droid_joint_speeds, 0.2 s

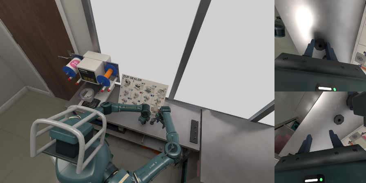R joints 95 20 -108 65 -79 78 -125, 576 -130 66, 0 0 -100, 20 98 0, 56. L joints 67 4 -72 61 62 -93 -36, 534 4 -3, 0 0 -100, 100 2 0, 34. Torso joints 340. Base. Camera 51 -303 1077, 50 41 -76, 66 -75 3

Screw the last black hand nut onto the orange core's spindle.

[0.00, 0.00, 0.00, 0.01, 0.00, 0.00, 0.00, 0.49, 0.08, 0.03, 0.06, 0.10, 0.05, -0.13, 0.04, 1.00, 0.000, 0.000, 0.000, 0.00]
